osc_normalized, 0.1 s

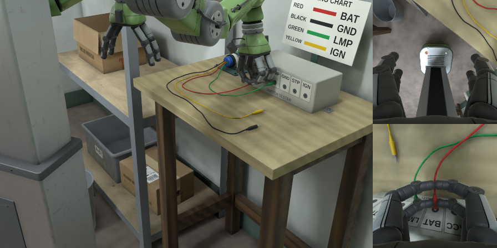R 554 -294 886, -11 -17 -98, 52 83 -20, 0, tips 18 -6 130, 18 6 130, -18 9 129, -18 -9 129. L 388 25 988, 0 0 -100, 0 -100 0, 126, tips 18 74 147, 18 -74 147, -18 -74 147, -18 74 147. Base. Camera -564 -554 1376, 80 35 -48, 39 -92 -1

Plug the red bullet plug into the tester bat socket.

[0.014, -0.014, 0.003, 0.000, 0.000, 0.000, 1.00, 0.000, 0.000, 0.000, 0.000, 0.000, 0.000, 0.000, 0.000, 0.000, 0.000, 0.000, 0.000, 0.000, 0.000, 0.000, 0.000, 0.000, 0.000, -1.00, 0.000, 0.000, 0.000, 0.000, 0.000, 0.000, 0.000, 0.000, 0.000, 0.000, 0.000, 0.000, 0.000, 0.000, 0.000]
